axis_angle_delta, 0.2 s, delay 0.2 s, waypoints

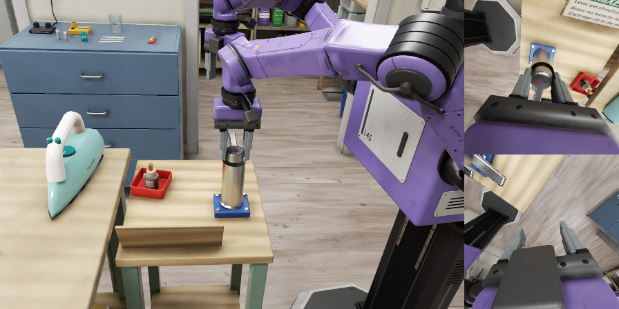R 431 -308 234, 0 0 -100, 67 -74 0, 72. L 450 -59 160, 0 0 -100, 99 -13 0, 41. Base. Camera 631 648 623, -20 -82 -54, -98 21 5

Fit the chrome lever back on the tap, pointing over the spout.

right position: 0.0 0.0 0.0; rotation: -0.08 -0.90 -0.44 0.2
left position: 0.0 0.0 -1.3; rotation: 0.50 -0.55 0.67 0.5; gripper: 3.1
base: 0.0 0.0 0.0
